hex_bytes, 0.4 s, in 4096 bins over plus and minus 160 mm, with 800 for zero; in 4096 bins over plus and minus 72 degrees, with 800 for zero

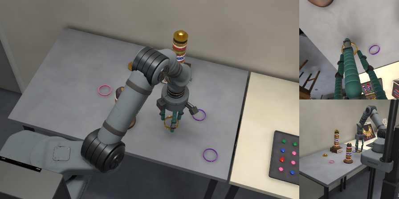R 123 1312 849, 0 100 0, -5 0 100, 60. Base. Camera 1388, 2 81 59, 100 -3 0

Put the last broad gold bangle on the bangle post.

A408AC4107FD7FC9D1997800800800
